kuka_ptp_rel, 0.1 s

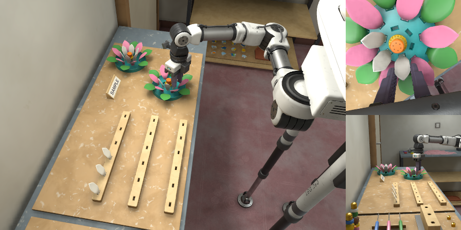R joints 89 92 -83 114 95 -95 -125, 620 -239 878, 0 1 -100, -50 -86 -1, 25. Torso joints 567. Base. Camera 534 580 1652, 7 -63 -77, -99 -16 4

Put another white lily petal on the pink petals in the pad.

PTP_REL {A1 0.06, A2 -0.15, A3 -0.17, A4 0.09, A5 -0.21, A6 0.10, A7 0.01}
GRIP(21.4)
